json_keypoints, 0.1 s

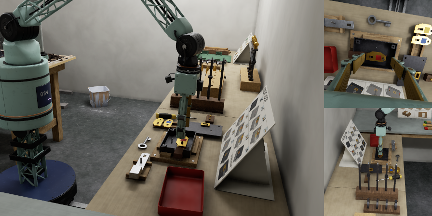R 930 -236 854, -1 2 -100, 0 100 2, 103. Base. Camera 1087 -1349 1362, -20 91 -35, 97 23 4
{"arm": {"points": [932.2, -237.9, 974.1, 930.6, -297.6, 853.1, 930.2, -174.2, 855.2]}, "base": [0.0, 0.0, 0.000]}

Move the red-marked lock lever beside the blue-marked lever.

{"arm": {"points": [934.6, -242.5, 947.2, 934.7, -304.2, 827.1, 934.2, -180.8, 827.2]}}
